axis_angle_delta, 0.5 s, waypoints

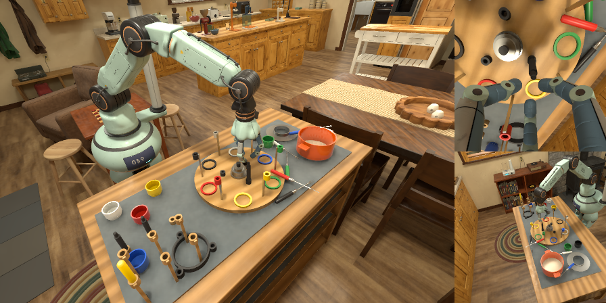R 556 236 170, 1 1 -100, 99 -12 1, 27, tips 0 -22 146, 18 10 146, -18 11 146. Base. Camera 973 -177 639, -62 49 -61, 65 75 -6

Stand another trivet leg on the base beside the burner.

position: -2.0 -13.4 2.7; rotation: -0.12 0.14 0.98 1.8; gripper: 2.8; thumb: 0.0 0.0 0.0; index: 0.1 0.0 0.0; middle: -0.1 0.1 0.0
base: 0.0 0.0 0.0
